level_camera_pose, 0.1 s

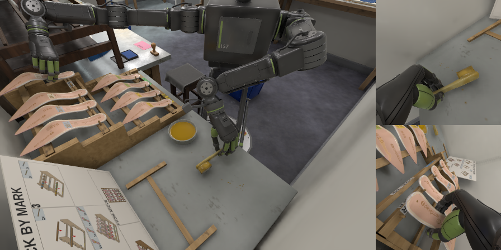R -530 394 607, -36 88 -30, 70 4 -71, 43, tips 16 13 125, 21 70 125, 4 71 124, -10 40 66, -22 39 60. L 104 545 367, -6 99 -14, -64 7 77, 3, tips 15 -41 122, 21 -58 126, 4 -60 125, -12 -61 120, -27 -64 109. Base. Camera 1387, -1 75 67, 100 1 0
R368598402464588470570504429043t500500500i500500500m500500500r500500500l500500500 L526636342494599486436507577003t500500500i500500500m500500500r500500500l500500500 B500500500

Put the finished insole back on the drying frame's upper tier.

R368598402464589470570504429028t500514499i500491498m500494498l501500499 L526636341494599486436507577000t503482492i498515494m500501500r500504499
